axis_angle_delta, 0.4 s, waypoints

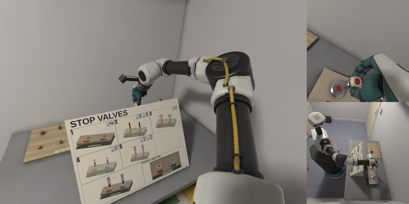R 513 -585 1029, 0 0 -100, 83 -57 0, 22, tips 16 28 125, 24 64 126, 6 66 125, -10 42 56, -22 42 51. Base. Head -55 26. Camera 88 -80 1406, 48 -73 -48, -81 -58 7

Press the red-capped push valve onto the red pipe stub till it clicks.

position: -0.1 0.0 -0.3; rotation: 0.03 0.27 0.96 0.5; gripper: 0.8; thumb: 0.2 1.2 -0.3; index: -0.1 -0.7 -0.2; middle: 0.0 -0.4 -0.1; ring: 0.0 -0.1 0.1; little: 0.1 0.0 0.0
base: 0.0 0.0 0.0
head: 0.3 0.1
